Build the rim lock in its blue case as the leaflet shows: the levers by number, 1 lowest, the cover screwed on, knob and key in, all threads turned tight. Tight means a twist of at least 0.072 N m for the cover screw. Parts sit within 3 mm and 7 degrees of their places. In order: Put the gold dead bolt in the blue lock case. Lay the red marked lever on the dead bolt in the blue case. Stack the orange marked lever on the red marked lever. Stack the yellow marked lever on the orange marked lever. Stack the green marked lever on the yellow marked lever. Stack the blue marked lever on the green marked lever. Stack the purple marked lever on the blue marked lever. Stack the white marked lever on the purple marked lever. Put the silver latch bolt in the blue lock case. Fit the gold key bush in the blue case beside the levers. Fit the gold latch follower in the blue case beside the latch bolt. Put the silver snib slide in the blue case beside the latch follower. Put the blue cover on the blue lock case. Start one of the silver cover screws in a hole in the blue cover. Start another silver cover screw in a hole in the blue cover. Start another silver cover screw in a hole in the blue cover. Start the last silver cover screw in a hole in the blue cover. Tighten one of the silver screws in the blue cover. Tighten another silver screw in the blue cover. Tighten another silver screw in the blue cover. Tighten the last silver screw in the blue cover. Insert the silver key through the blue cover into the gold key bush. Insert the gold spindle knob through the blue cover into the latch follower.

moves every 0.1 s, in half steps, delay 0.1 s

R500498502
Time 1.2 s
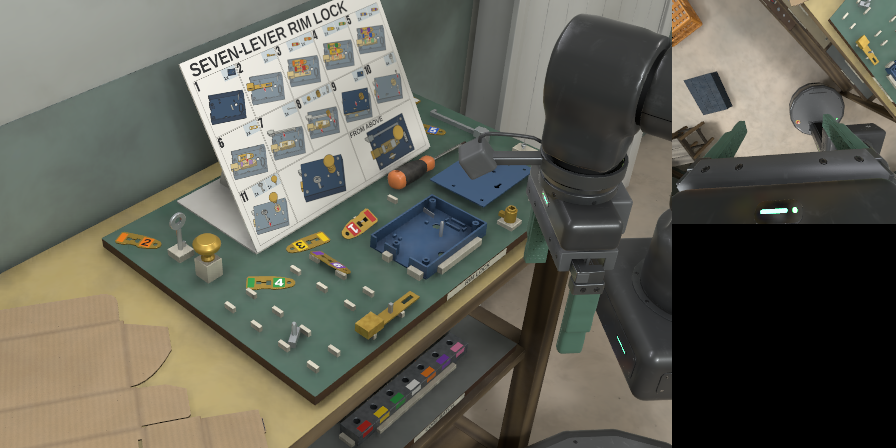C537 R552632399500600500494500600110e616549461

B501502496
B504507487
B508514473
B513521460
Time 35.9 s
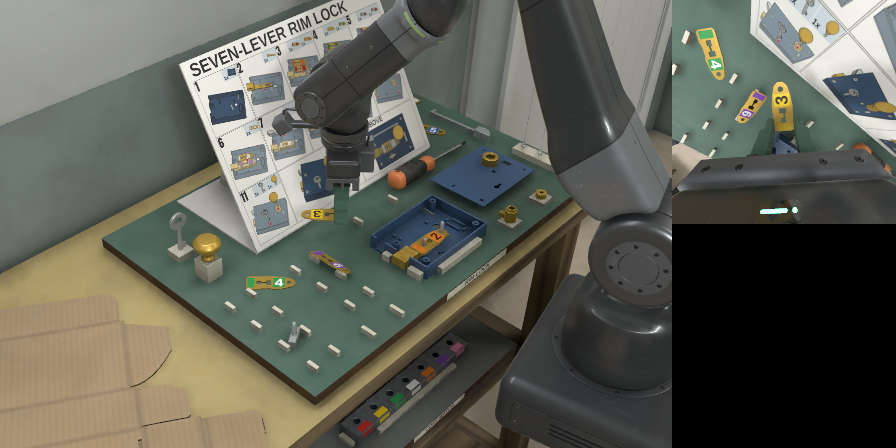C537 R509696516500600500519500598027e547561477

R545496491500594500500
R545498491500594500500
R545498491500596500500
R545500491500596498500
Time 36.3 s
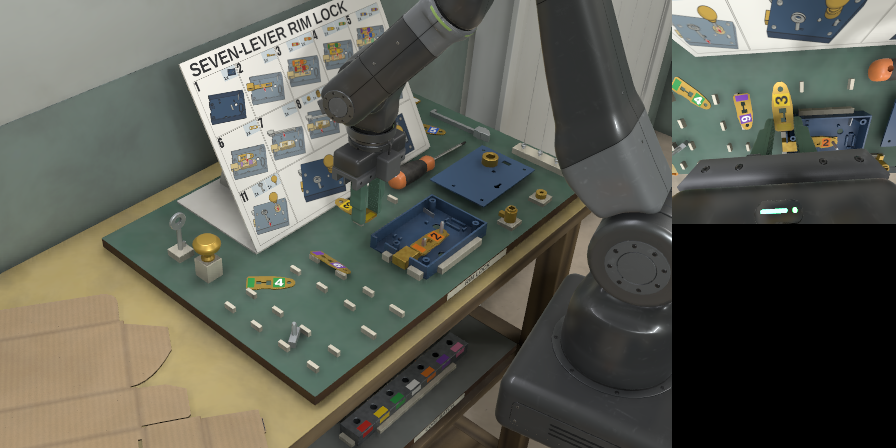C537 R519695515499600500579501561027e552558476

R545500491500594500500
R545500491500596500500
R545502491500596500500
R543506491500596500500
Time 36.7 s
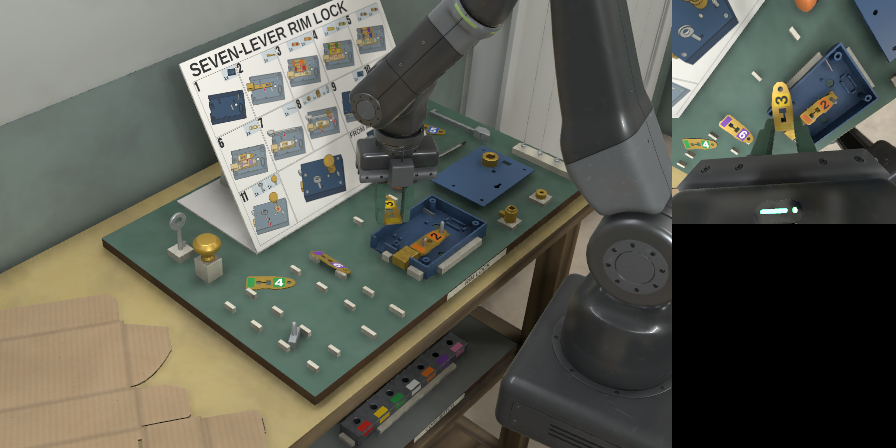C537 R529695513500600500599500485027e557556476

R543510491500592500500
R537516494500574500500
R525520495500554500500
R513514495500528500500
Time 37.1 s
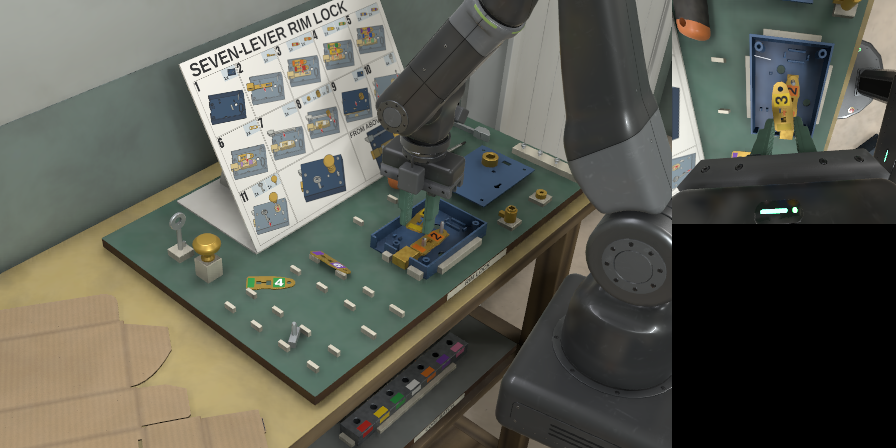C537 R536698511500600500578500438027e557557477

R504504498502508500500
hold
R502498498500500500500
hold
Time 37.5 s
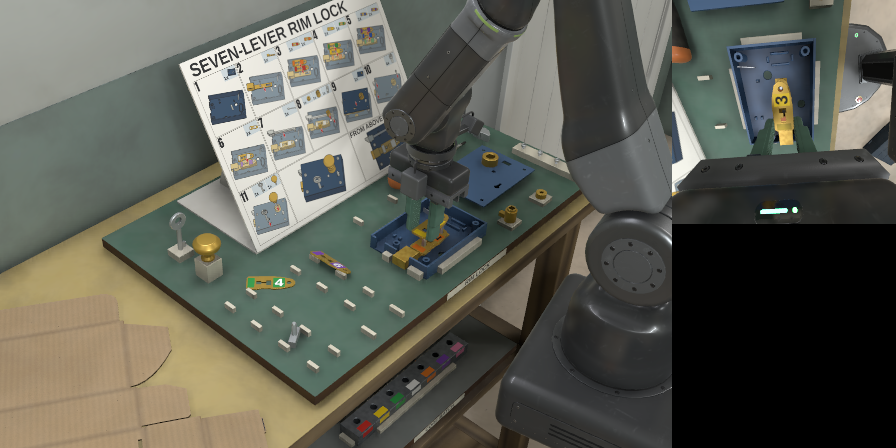C537 R537700511500600500573501432027e557557477

R500500500
R500506500500502500500
R502512500
R502516498500502500500
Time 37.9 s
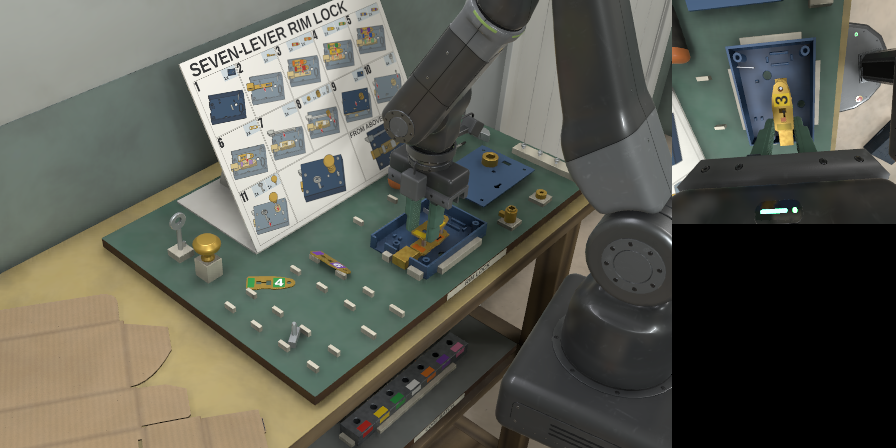C537 R537701511500600500572500431027e556558478

R500518498
R500522498
R502524500
R502516500
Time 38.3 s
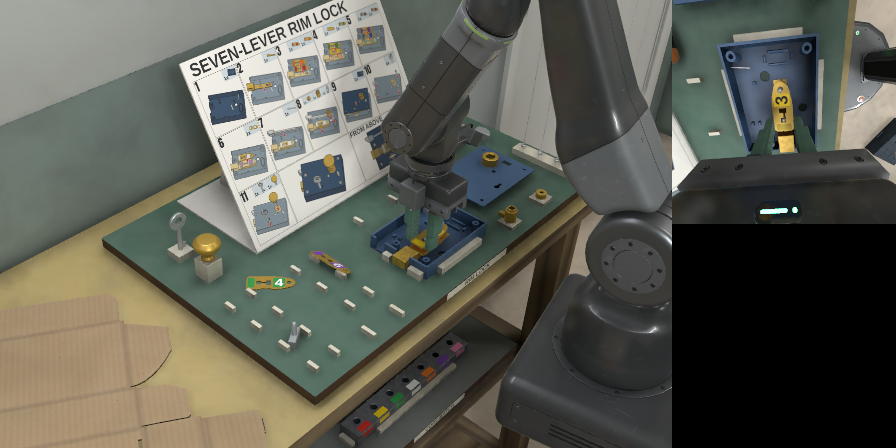C537 R537706511500600500572500431027e551560481

hold
hold
R502500498500500500510
R502500498500500500507
hold
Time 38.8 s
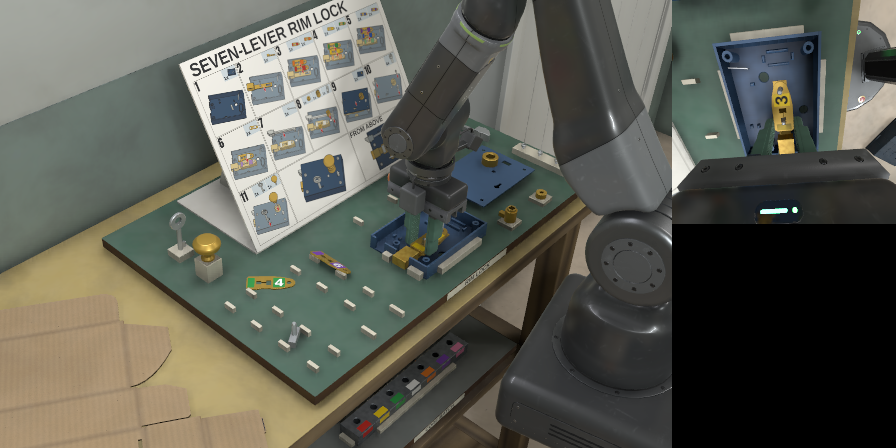C537 R537706511499600500572500431033e551561482

hold
R500492500
R500482500
R500472498
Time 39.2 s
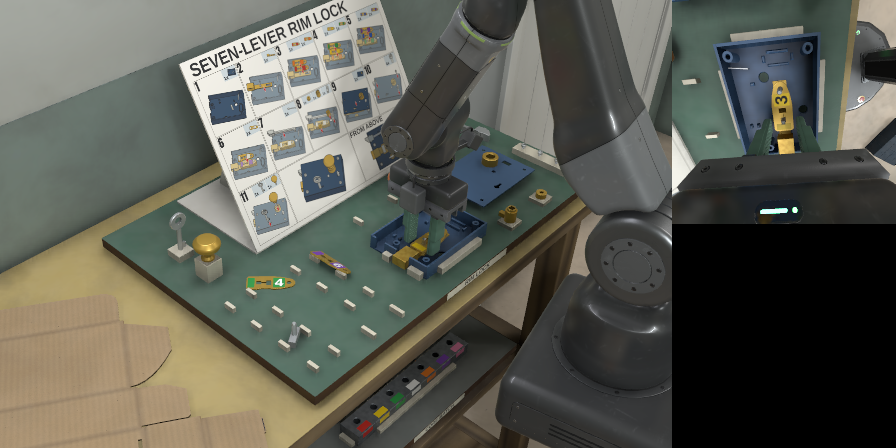C537 R537704511500600500572500431034e552560481

R500462498
R485464494500480500504
R457472485500448500500
R434484475500420500500
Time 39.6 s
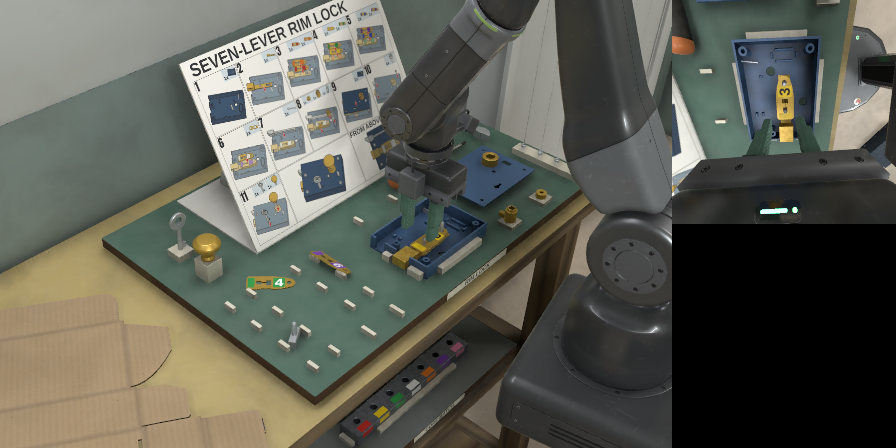C537 R533698510499600500583501445038e557556475

R423494471500406498500
R419502471500402500500
R417506471500400500500
R419506471498400500500
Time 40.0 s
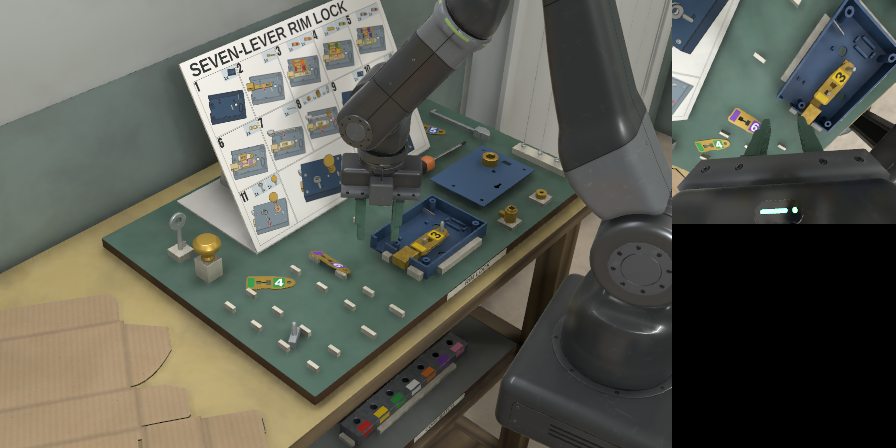C537 R513698503501600500597499524038e548559471

R419506471498400500500
R419506471498402502500
R419506471498402502500
R421506471500400500500
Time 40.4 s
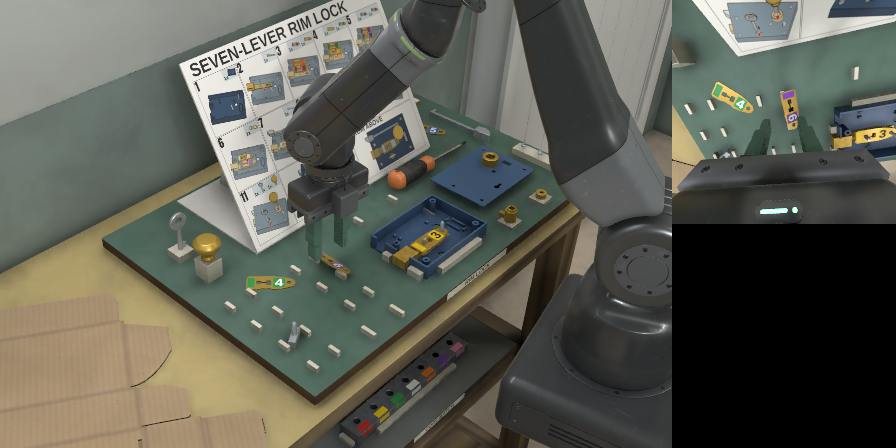C537 R495699497501600500555500583038e539564468

R421508471500400500500
R430512474498414502500
R450516480498438502500
R471512489500462502500
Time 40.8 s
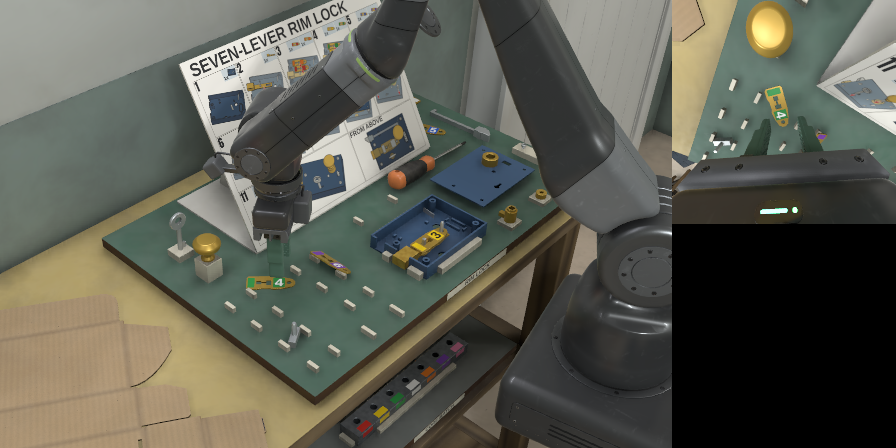C537 R481703492501600499502501600038e530569465

R490506495
hold
R502498500500500500500
hold
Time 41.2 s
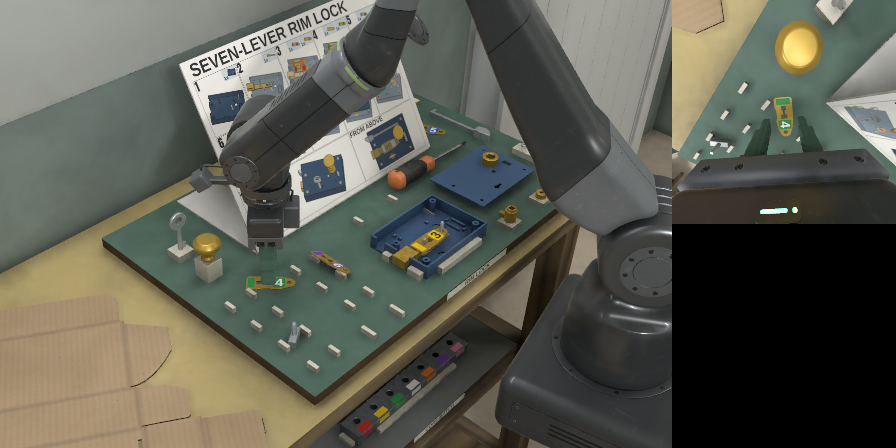C537 R481703492501600500498500600038e529570465

hold
R502514500
R502526500500500502500
R502528500
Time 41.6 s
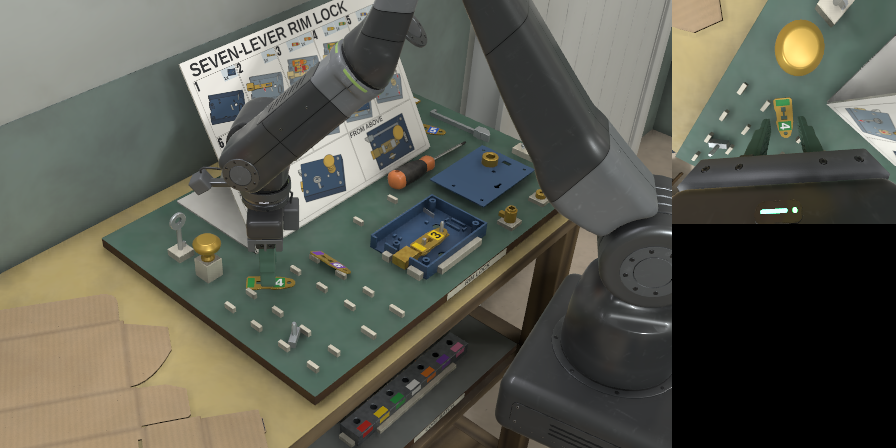C537 R480707492500600499498501600038e527572465

R502520500
R502510500
hold
R502500500
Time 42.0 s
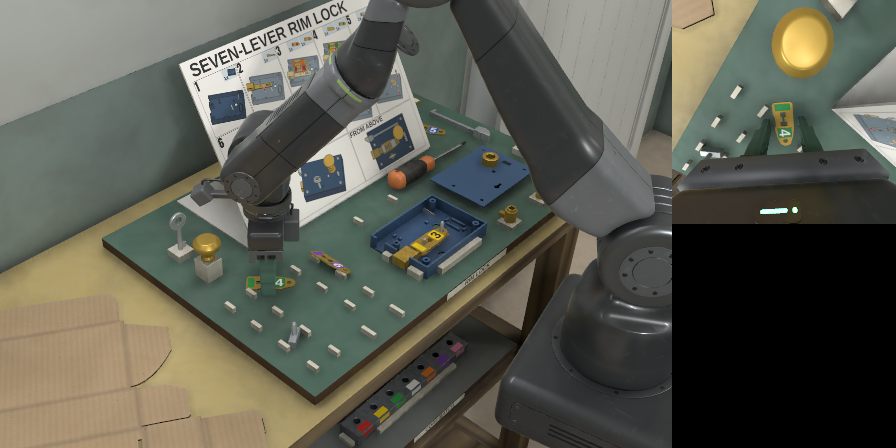C537 R480709492500600500498500600038e525573466

R502500500502500500462
hold
hold
hold
hold
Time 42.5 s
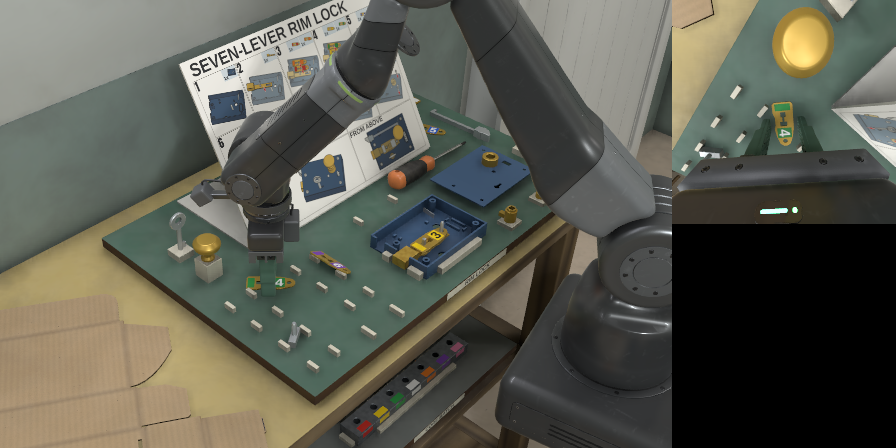C537 R480709492500600500498500600027e525573465

hold
R502492500
R502480500
R508464503500498500500
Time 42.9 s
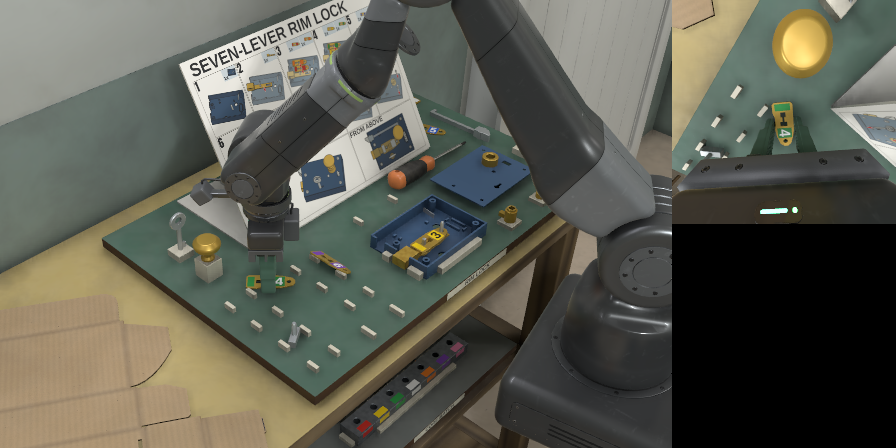C537 R481706492500600500498500600027e526572465

R519446506500494500500
R545442515500484500500
R575454528498472500500
R594472539498466500500
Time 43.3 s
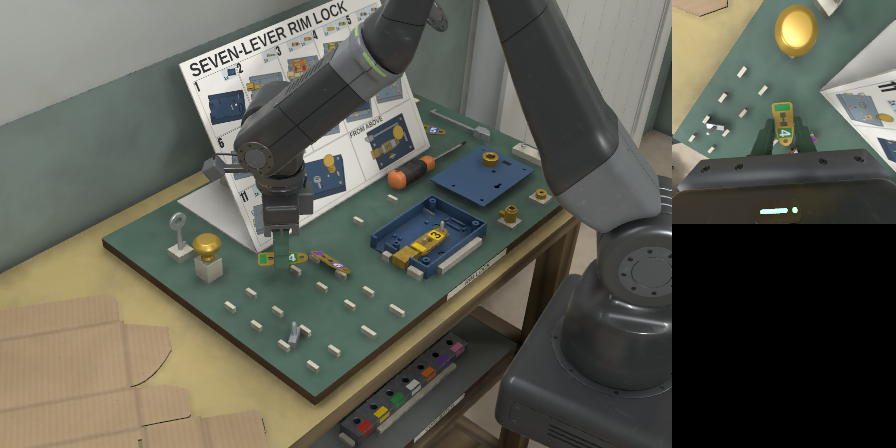C537 R492696496500600499482500598027e537564466

R602486539500462500500
R604496540502462500500
R604498540502462500500
R604500540500462498500
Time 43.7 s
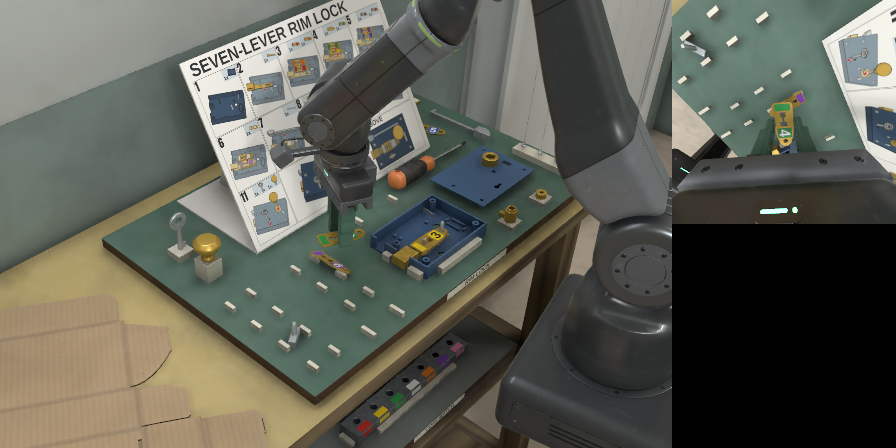C537 R515695505499600500455500589027e549558470

R606500540500462498500
R602502539500462498500
R597506537502464498500
R579514529502470498500
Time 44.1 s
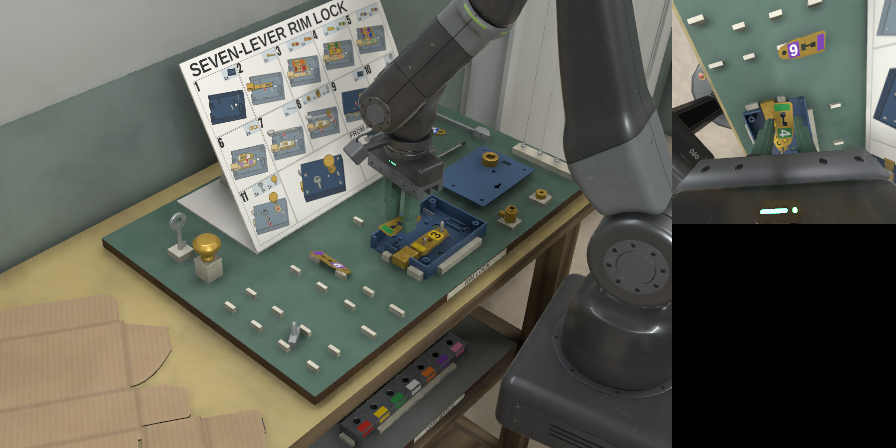C537 R536696513500600500433500574027e558556476

R552522520500480500500
R527520511500490500500
R510510503
hold
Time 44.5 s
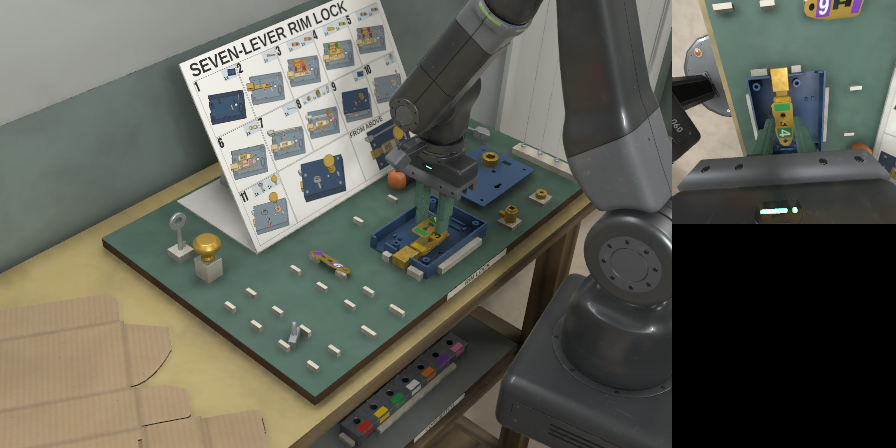C537 R541699515500600500428500569027e559557480

hold
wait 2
R498500498
hold
hold
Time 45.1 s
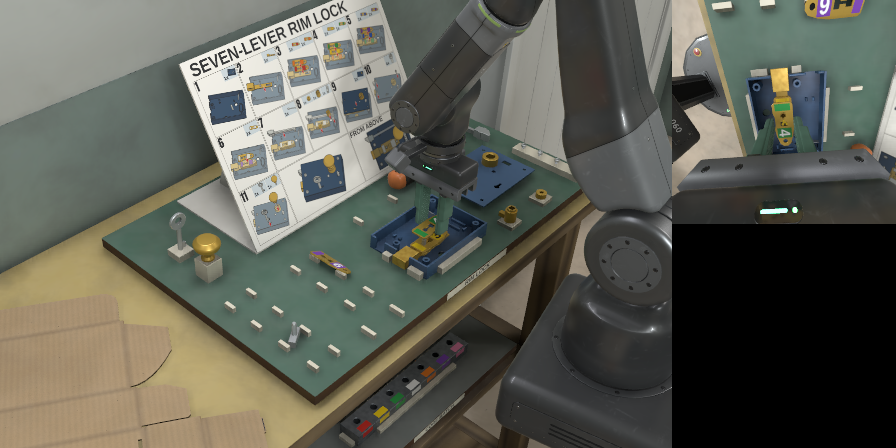C537 R541700515500600500428500569027e558557480

hold
R502506500500500498500
R500512500
R500516500
R500516498
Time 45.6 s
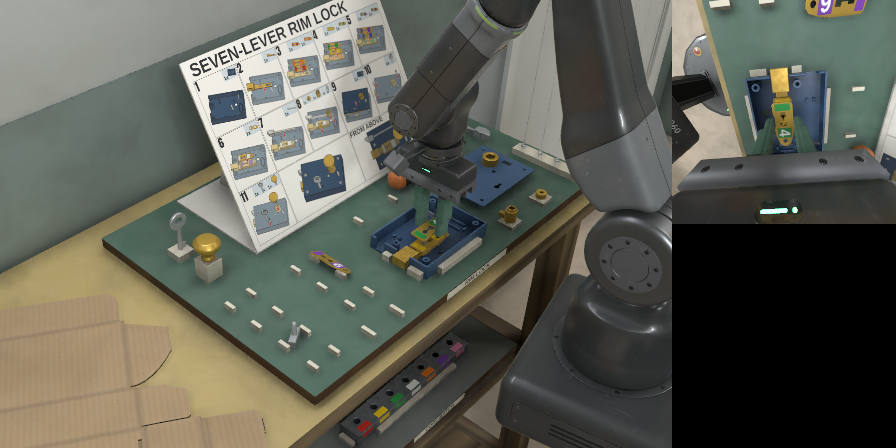C537 R541702515501600500428501569027e556558482

R500520500
R500522500
R500514498
hold
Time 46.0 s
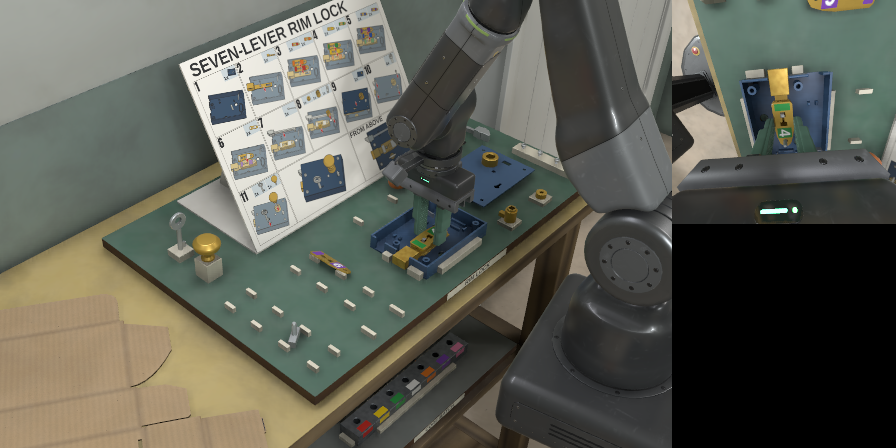C537 R541706515501600500428501569027e553561484

hold
R502500498500500500510
R502500500500500500507
hold
R500500498
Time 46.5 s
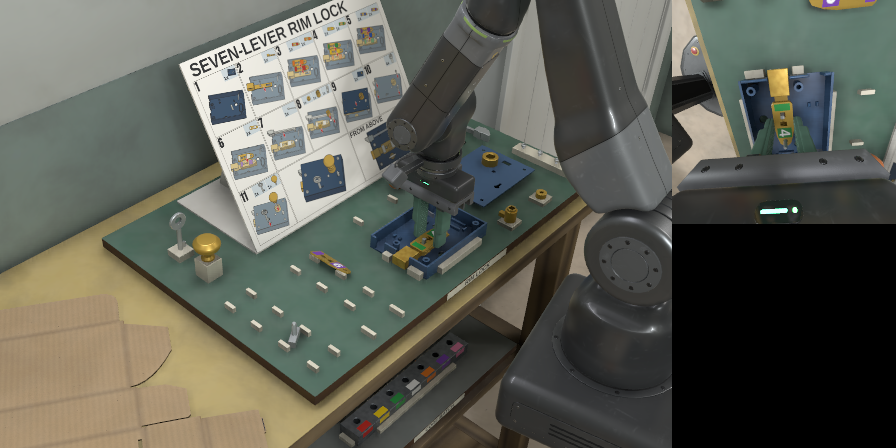C537 R541706515501600500428501569029e553561484

hold
hold
R502494500
R502484500
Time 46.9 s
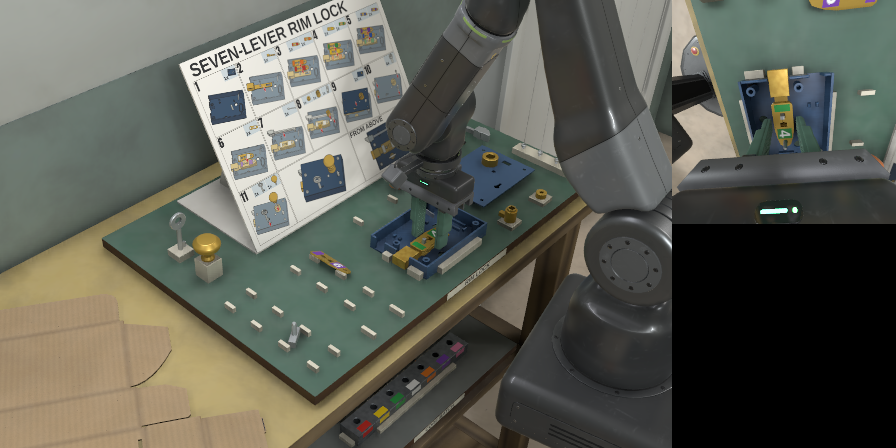C537 R541706515501600500428501569034e553561484

R500474498
R500466498
R513462508500514500504
R533462526500542502500
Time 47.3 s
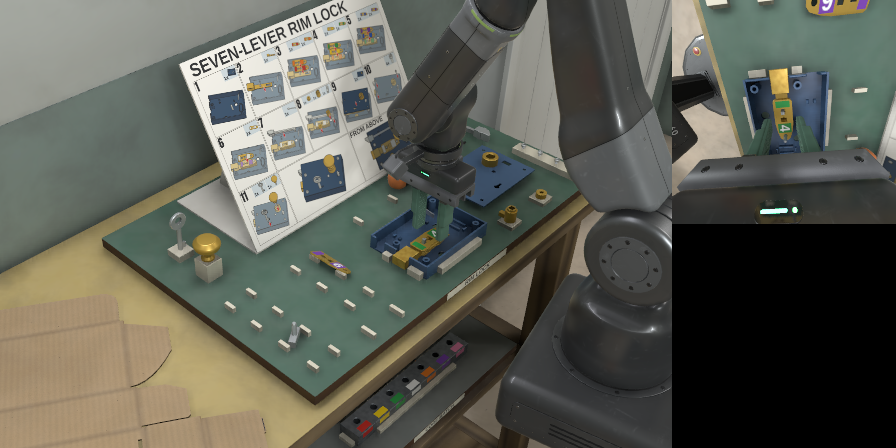C537 R541700515501600500429501570034e559557480

R551470544500568502500
R560482555500584502500
R557492565502592502500
R546498574502594500500
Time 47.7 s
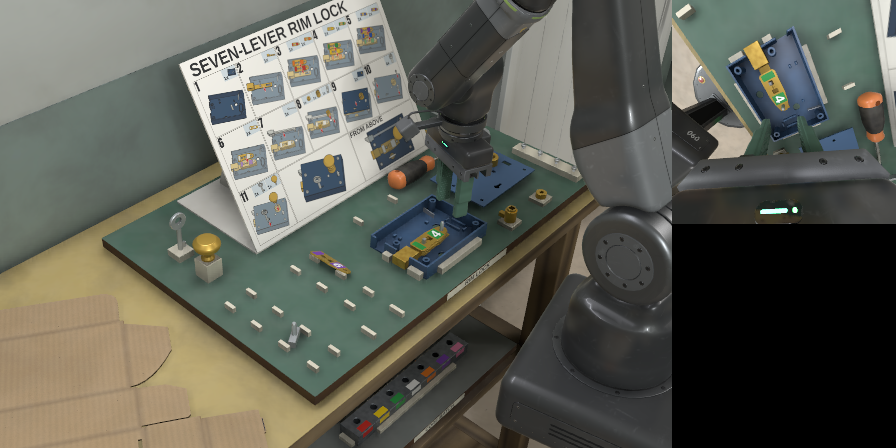C537 R552695525499600500474500597038e568555484

R533500582500596502500
R522504589500596502500
R514508594500594502500
R510508596500594502500
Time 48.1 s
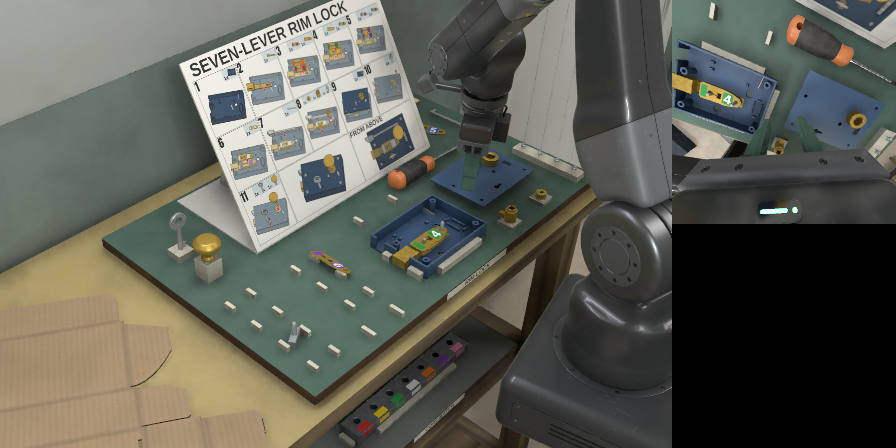C537 R559695543497600500544501590038e570559496

R505508597500594504500
R503508599498594504500
R503510599498594504500
R503510599498596504500
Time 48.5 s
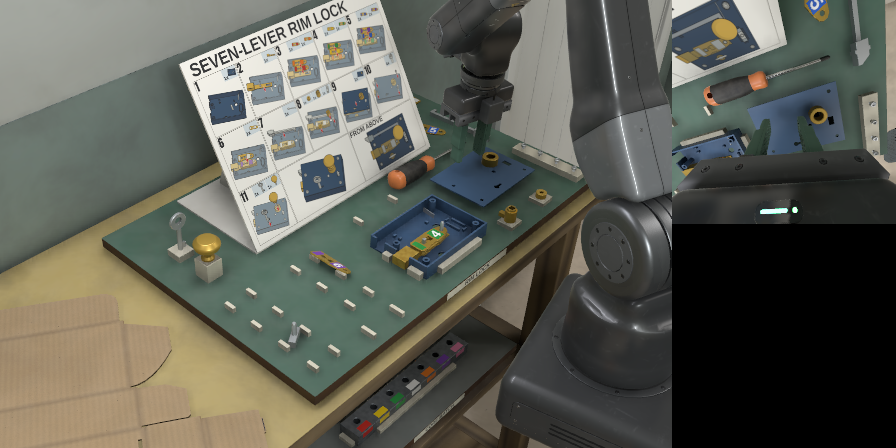C537 R560698568495600501595504531038e570567509

R503508599498596504500
R503508599498594504500
R502508595497594506500
R500508591495594506500
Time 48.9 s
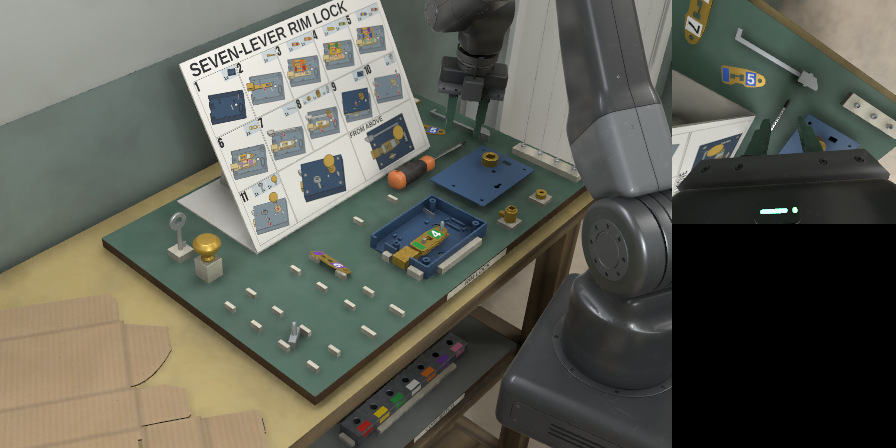C537 R561700590493600502592507460038e571577522

R497506582495594506500
R492506572495594506500
R486502553495594506500
R478500534495594506500
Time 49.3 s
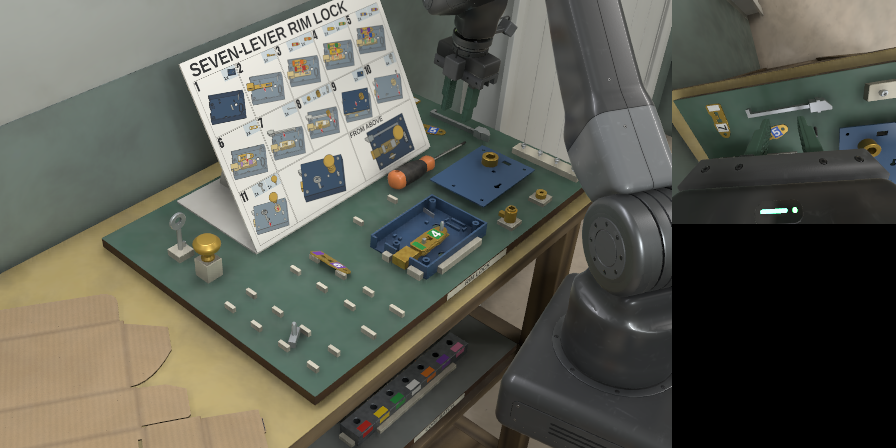C537 R560701605491600503551507414038e570586531

R465498504493594505500
R453496473493594507500
R452498460495580506500
R466506464496558504500
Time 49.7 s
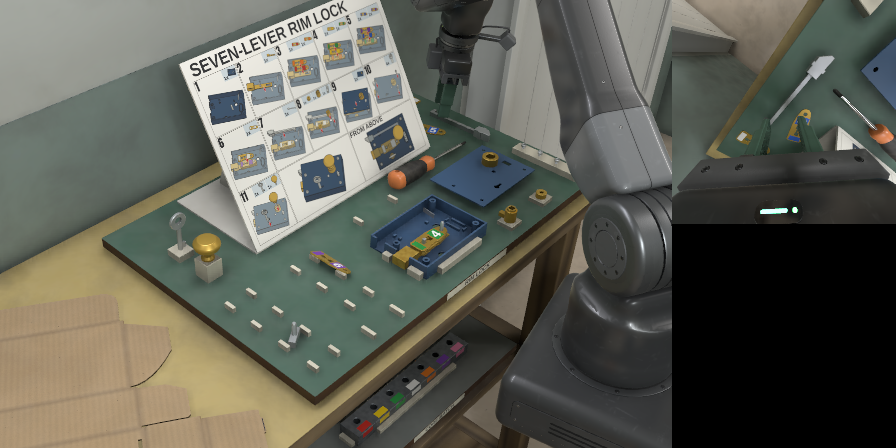C537 R551701604490599504484503401038e566585528

R481510476496536504500
hold
R498498496
hold
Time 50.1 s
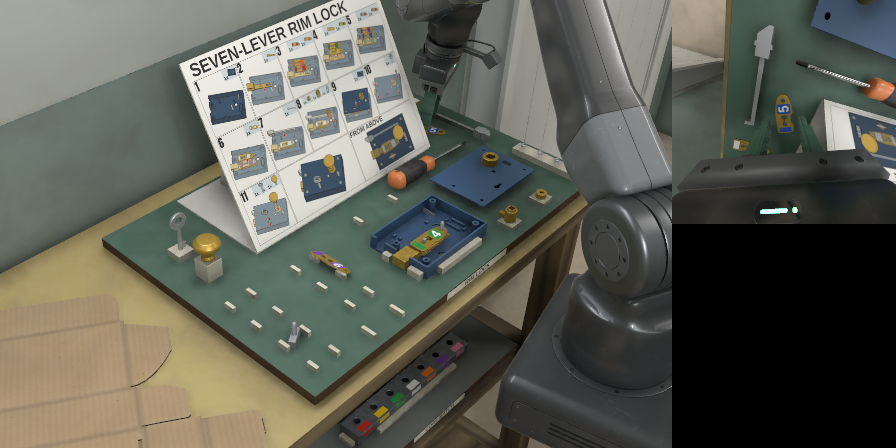C537 R548703601489599504463500407038e565584527

hold
hold
hold
R500498496
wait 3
R500512498502502500500
R500526498
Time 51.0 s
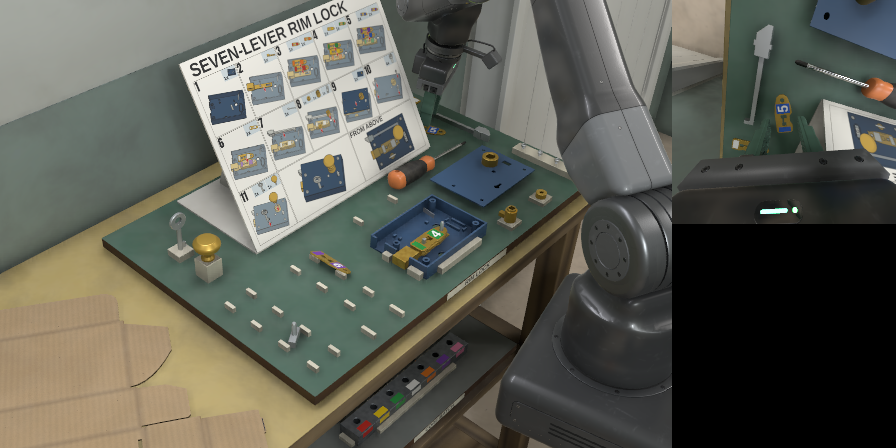C537 R548703600489599505463500407038e564585528

R498528500
R498520500500500500462
hold
hold
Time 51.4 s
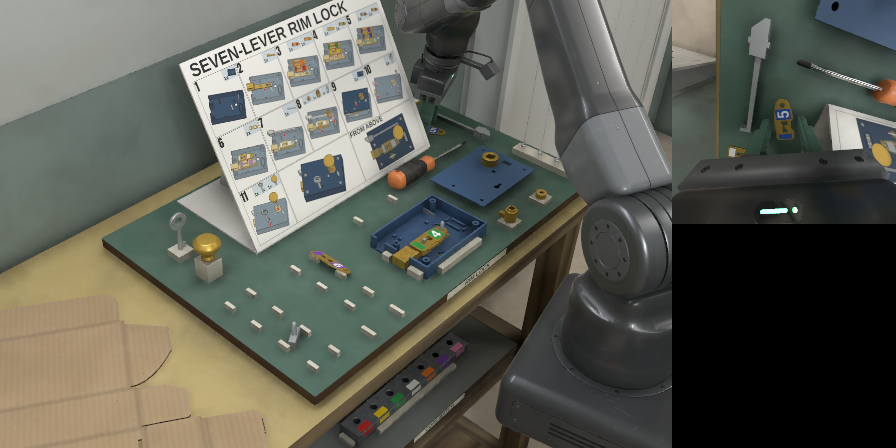C537 R547709601489599505462500407038e563587530

hold
hold
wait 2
R500486498
R502472496500502500500
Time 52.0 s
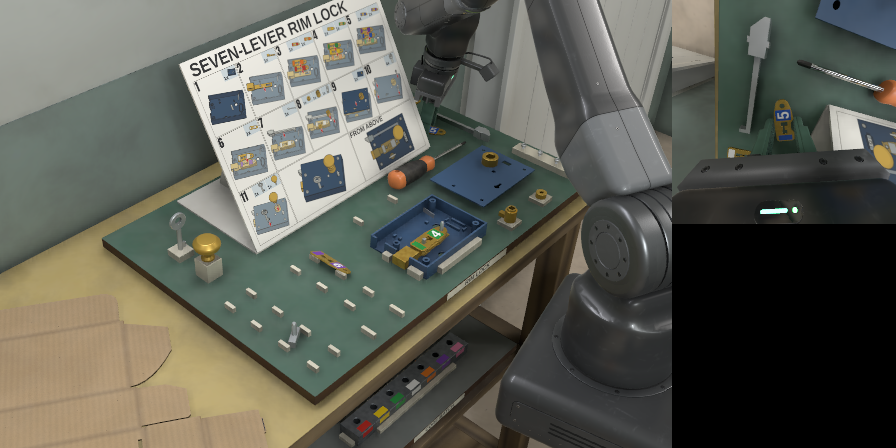C537 R547708601489599505462500407027e564587529

R508454485498514500500
R517442470494528501500
R526442443492544501500
R531452419490548499500
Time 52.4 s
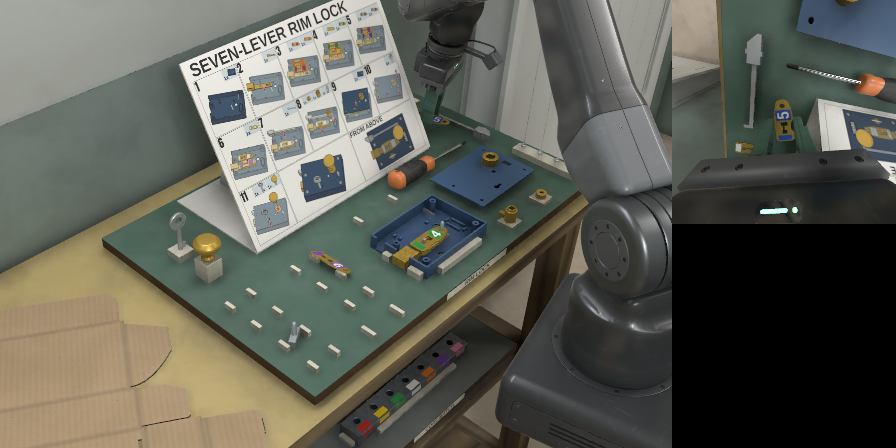C537 R551697594489599504444497417027e567578522

R521470402492520499500
R506484392494484499500
R492496388498456498500
R486500390500440498500
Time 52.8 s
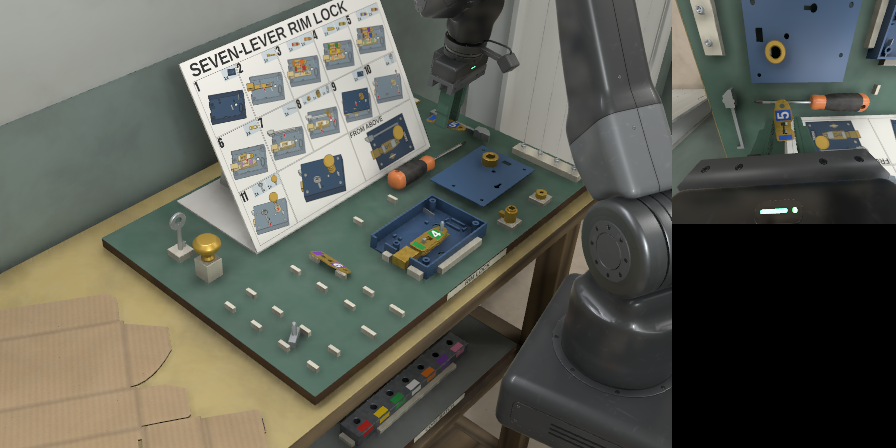C537 R552693572490600500449495414027e569567509

R482504389502432500500
R482504389502428502500
R480506389502426502500
R480506391502426502500
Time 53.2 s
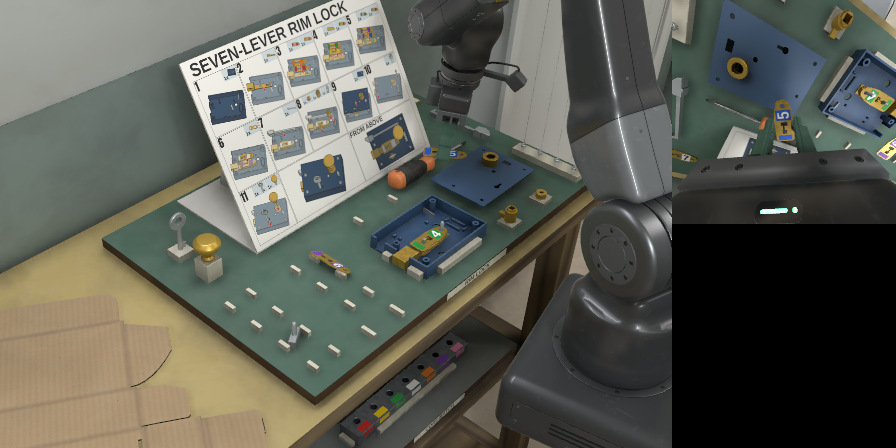C537 R548694548491600497500497400027e567561497

R480506391502426502500
R480506393502426504500
R481508397500430504500
R482510405500436504500
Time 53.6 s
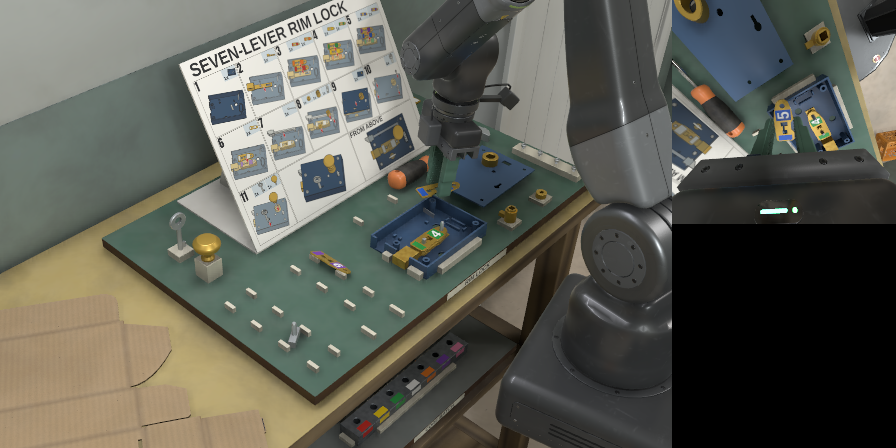C537 R543696526492599493552499415027e564557486

R486514430500452504500
R491514455500470504500
R496510477500486502500
hold
